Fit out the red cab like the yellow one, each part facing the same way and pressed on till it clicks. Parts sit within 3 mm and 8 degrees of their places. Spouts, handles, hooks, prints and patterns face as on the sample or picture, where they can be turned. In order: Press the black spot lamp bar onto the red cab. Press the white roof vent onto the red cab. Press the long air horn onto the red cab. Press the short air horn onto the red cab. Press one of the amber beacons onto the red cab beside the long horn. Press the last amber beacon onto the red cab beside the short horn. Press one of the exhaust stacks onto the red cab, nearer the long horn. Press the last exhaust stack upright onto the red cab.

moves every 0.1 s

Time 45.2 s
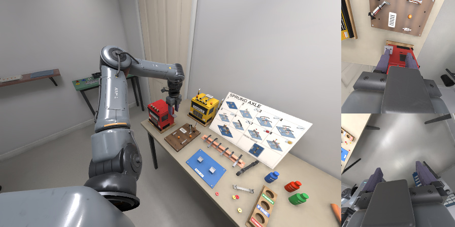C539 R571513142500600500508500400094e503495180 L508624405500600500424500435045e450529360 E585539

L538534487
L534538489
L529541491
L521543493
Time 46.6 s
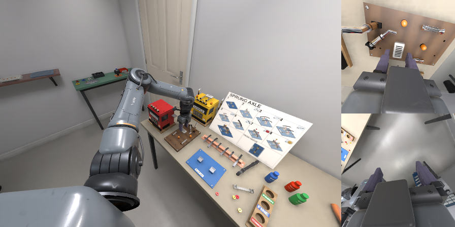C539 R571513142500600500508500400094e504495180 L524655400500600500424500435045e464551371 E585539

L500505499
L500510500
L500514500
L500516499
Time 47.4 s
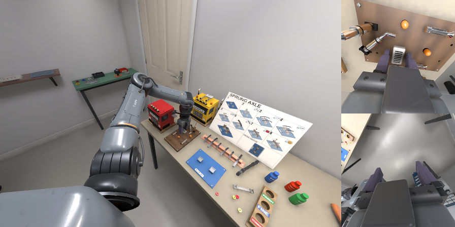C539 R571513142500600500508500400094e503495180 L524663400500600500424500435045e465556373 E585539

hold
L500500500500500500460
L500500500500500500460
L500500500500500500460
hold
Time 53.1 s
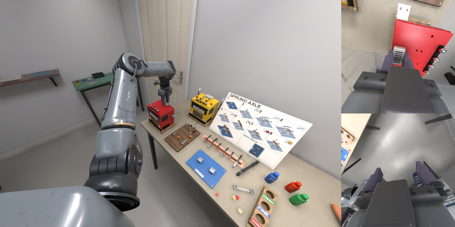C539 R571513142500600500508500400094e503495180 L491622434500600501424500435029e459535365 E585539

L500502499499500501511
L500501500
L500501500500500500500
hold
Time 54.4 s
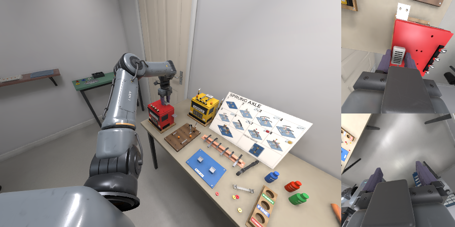C539 R571513142500600500508500400094e504495180 L491622434500600500424500435040e460535365 E585539

hold
hold
L500495500
L501488498
L505482491500496500500
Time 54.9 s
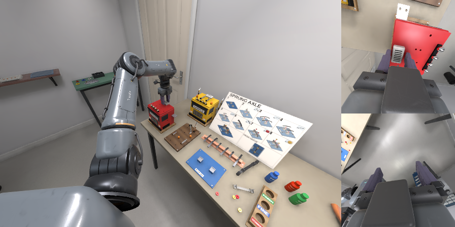C539 R571513142500600500508500400094e504495180 L491620434500600500424500435040e460534365 E585539

L510481482500491500500
L517489470500485500500
L522501460500479500486
L523509456500474500500e481498496
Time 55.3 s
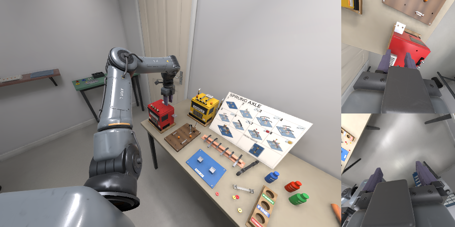C539 R571513142500600500508500400094e504495180 L498615422500600501440500420040e453531362 E585539

L523513456499471500500e487499497
L523516458499469499500e490505501
L522518460500467499500e494505502
L521521460500466500500e498509505
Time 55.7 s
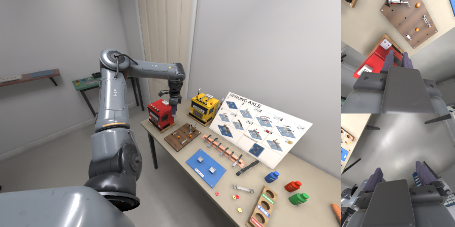C539 R571513142500600500508500400094e503494180 L507622403500600501483501401026e448531362 E585539

L521523461499466500500e499516509
L521525462499467499500
L520527463500468499500
L519531465500471500500
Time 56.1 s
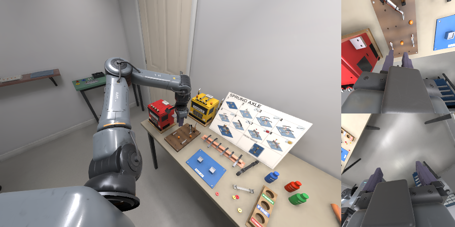C539 R571513142500600500508500400094e503495180 L517634386500600501533501406026e449540366 E585539

L517534469499474500500
L513536475499478500500
L509535482500484500500
L505529491500491500500
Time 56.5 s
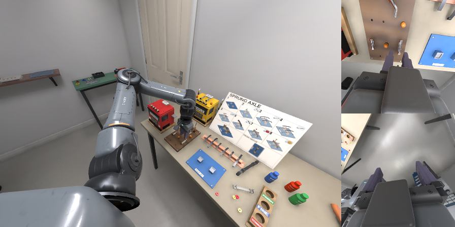C539 R571513142500600500508500400094e503495180 L523649374499600500562500421026e455552371 E585539

L502521497500496500500
L500512500
L499506500
hold
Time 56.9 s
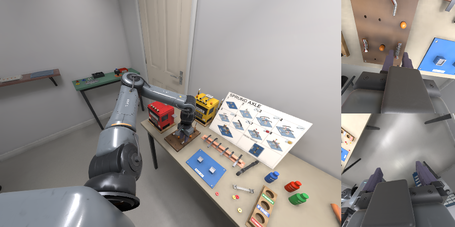C539 R571513142500600500508500400094e503495180 L523655373499600500565501424026e456556372 E585539

hold
hold
L501505501
L500510501
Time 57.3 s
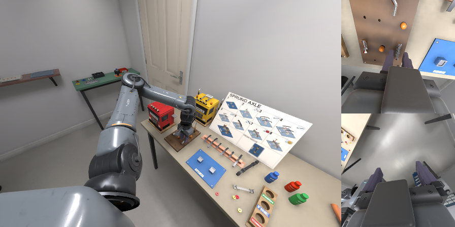C539 R571513142500600500508500400094e503495180 L523657374499600500565500424026e457556372 E585539

L500514500
L500515500
L500512500
L500507500500500499500
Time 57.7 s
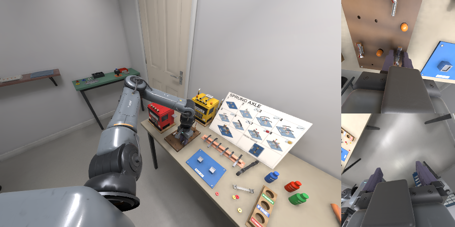C539 R571513142500600500508500400094e503495180 L523663374500600500565500424026e458559373 E585539

hold
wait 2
L500500500500500500474
hold
hold
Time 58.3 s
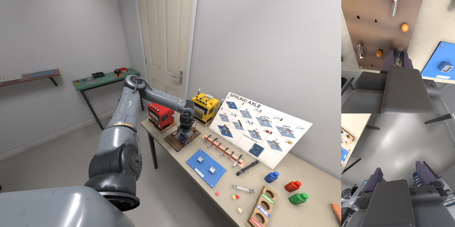C539 R571513142500600500508500400094e503495180 L523663374500600500565500424026e458559373 E585539

hold
hold
hold
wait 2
L500496499
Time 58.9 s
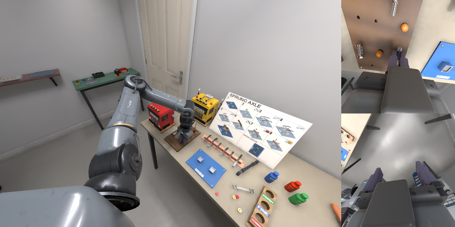C539 R571513142500600500508500400094e503495180 L523663374500600500565500424010e458559373 E585539

L500490500
L499482501
L497474503
L493466508
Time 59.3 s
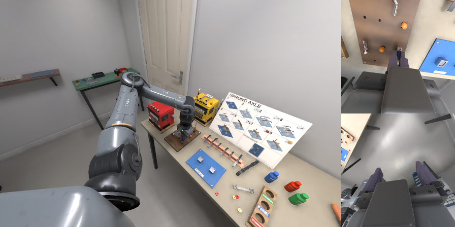C539 R571513142500600500508500400094e503495180 L522655374500600500565500424010e456554372 E585539

L489460514
L484459520
L480461525
L477465528
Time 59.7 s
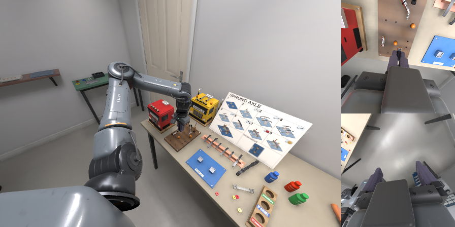C539 R571513142500600500508500400094e503495180 L516638383500600500565500424010e448542367 E585539

L475468530
L473470532
L472473533
L472476534
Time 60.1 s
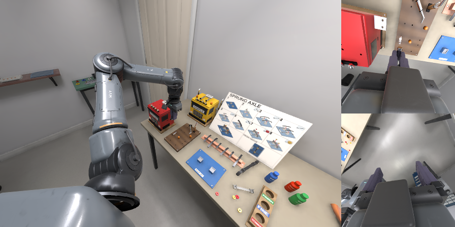C539 R571513142500600500508500400094e503494180 L504624397500600500565500424010e442533361 E585539

L471479535
L470481536
L470483537
L469486538
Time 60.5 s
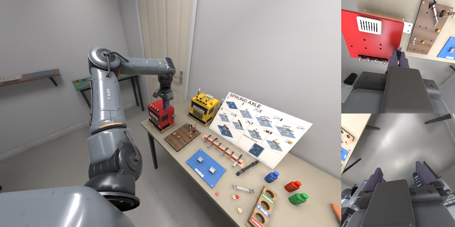C539 R571513142500600500508500400094e503495180 L491615413501600500565499424010e442529358 E585539

L469491538
L471499535
L475507529
L485513518
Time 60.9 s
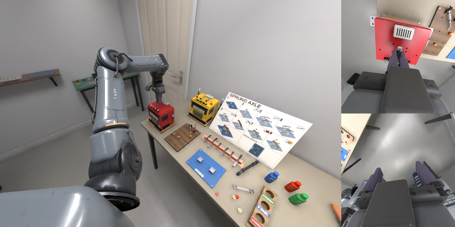C539 R571513142500600500508500400094e503495180 L478614428501600500565499424010e446530361 E585539

L494516508
L499512502
L500506500
hold
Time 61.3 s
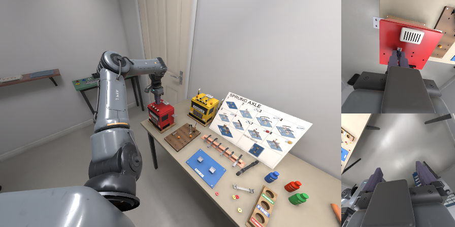C539 R571513142500600500508500400094e503495180 L477619430500600500565500424010e446533362 E585539

L500501499
hold
L500500500
hold
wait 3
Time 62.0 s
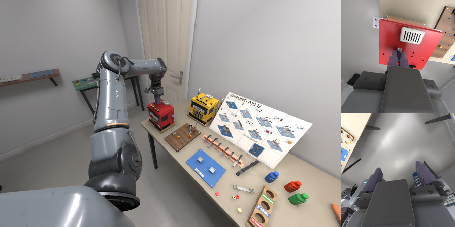C539 R571513142500600500508500400094e503495180 L477619430500600500565500424010e446533362 E585539

L500502500
L500504500
L500504500
L500503500
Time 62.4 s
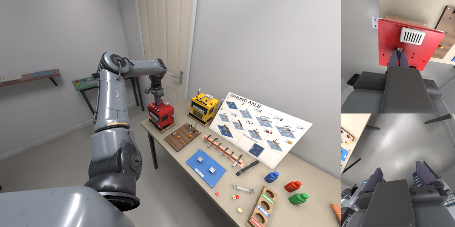C539 R571513142500600500508500400094e503495180 L477621430500600500565500424010e446534362 E585539

L500504500
L500505500
L500505499
L500505499
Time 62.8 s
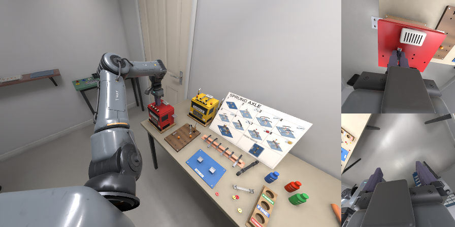C539 R571513142500600500508500400094e503495180 L477622430500600500565500424010e445535363 E585539

L500506499
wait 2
L500507498
L500509498
L500511498
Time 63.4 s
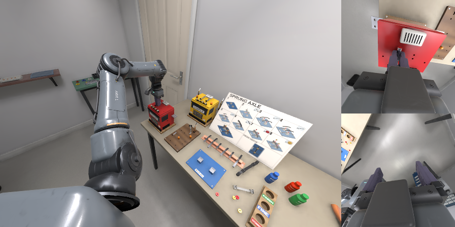C539 R571513142500600500508500400094e503495180 L477623430501600500565500424010e445535363 E585539

L500512497
hold
hold
L500506499
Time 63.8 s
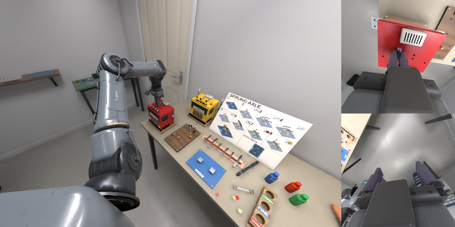C539 R573514139500600500508500400094e504496176 L478624427500600500565500424010e446536359 E585539

L500502500500500500511
L500501500
hold
hold
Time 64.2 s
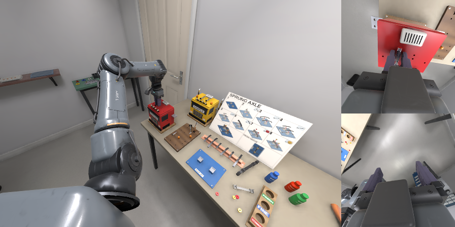C539 R571513142500600500508500400094e503495180 L477623430500600500565500424021e445535363 E585539

hold
hold
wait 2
L500494500
L501488499
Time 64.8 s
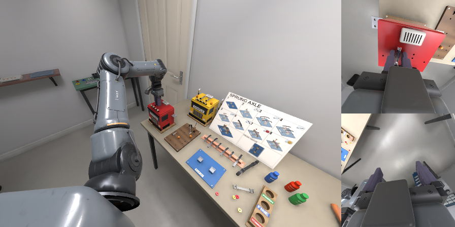C539 R571513142500600500508500400094e503495180 L477621430501600500565500424021e445535363 E585539

L505480494
L511477486500500501505
L521483475e497485490
L528493465499500500500e492489491
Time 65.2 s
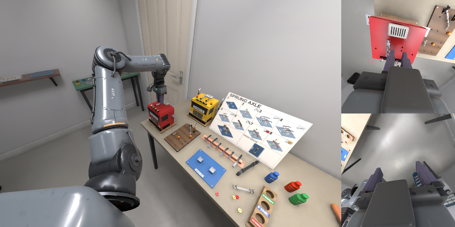C539 R571513142500600500508500400094e503495180 L484613422500600501565501424025e445529359 E585539

L531503461
L531511462
L530519464
L528526466
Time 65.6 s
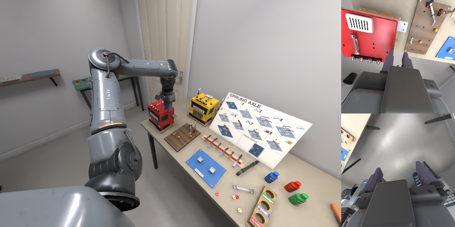C539 R571513142500600500508500400094e503495180 L497619405500600500565500424026e441530359 E585539

L524533470
L520538475
L516543481
L512546485
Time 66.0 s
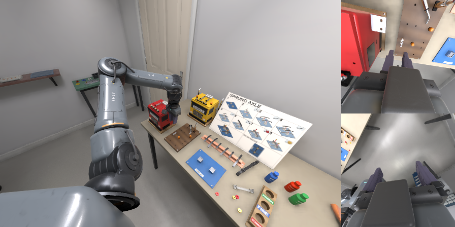C539 R571513142500600500508500400094e503495180 L505637395500600500565500424026e443538364 E585539

L508544490
L504540495
L502531498
L500521500
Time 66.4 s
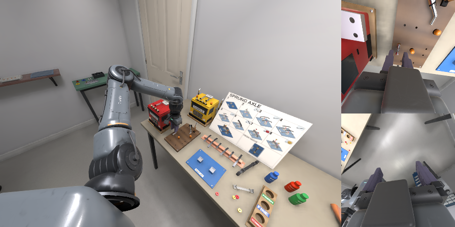C539 R571513142500600500508500400094e503495180 L507653392500600500565500424026e447546368 E585539

L500512500
L500506500
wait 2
L500500500
hold
L500501500
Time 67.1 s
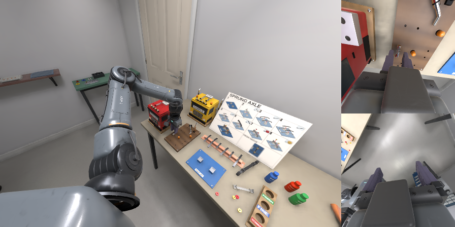C539 R571513142500600500508500400094e503495180 L507656392500600500565500424026e448548369 E585539

L500505500
L500510500
L500514500
L500516500
